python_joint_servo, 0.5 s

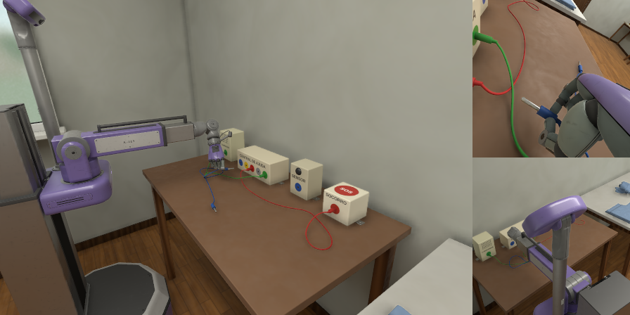R joints -3 89 116 -36 -96 115, 652 -80 51, 15 -3 -99, -34 -94 -3, 0, tips 18 37 104, 19 58 103, 7 33 70, -8 29 64, -17 31 56. Torso joints 543. Base. Camera 247 -1191 549, 37 86 -34, 91 -41 -5
arm.servo_j([-0.057, 1.549, 0.116, -0.623, -1.670, 2.001])
arm.gripper.move(0.000)
arm.move_thumb(0.018, 0.037, 0.104)
arm.move_index(0.019, 0.058, 0.103)
arm.move_middle(0.007, 0.033, 0.070)
arm.move_ring(-0.008, 0.029, 0.064)
arm.move_little(-0.017, 0.031, 0.056)
torso.move(0.543)
base.move(0.000, 0.000, 0.000)

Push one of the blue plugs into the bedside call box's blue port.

arm.servo_j([-0.143, 1.521, 0.114, -0.656, -1.461, 1.757])
arm.move_thumb(0.020, 0.053, 0.092)
arm.move_index(0.022, 0.043, 0.093)
arm.move_ring(-0.008, 0.029, 0.063)
arm.move_little(-0.016, 0.031, 0.057)
